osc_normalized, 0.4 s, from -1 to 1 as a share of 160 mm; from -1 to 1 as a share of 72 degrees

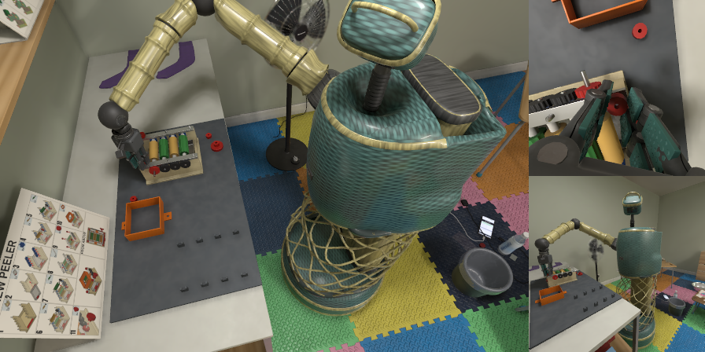R 779 -240 132, 0 1 -100, 86 -50 -1, 22. Base. Camera 434 569 1012, -9 -58 -81, -98 20 -4

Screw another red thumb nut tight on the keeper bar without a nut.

[-0.005, 0.004, -0.001, -0.006, 0.002, -0.662, 0.78, 0.000, 0.000, 0.000]
